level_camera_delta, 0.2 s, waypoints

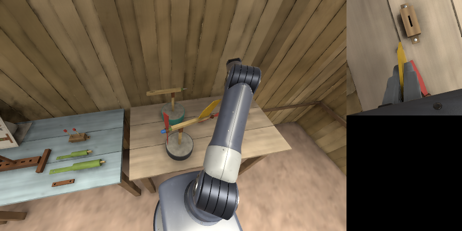R 408 618 672, 35 94 1, 16 -5 -99, 3. Base. Head -12 52. Camera 809, 0 78 62, 100 0 0

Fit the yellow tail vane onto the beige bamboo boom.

R451477511498501500497 B500500500
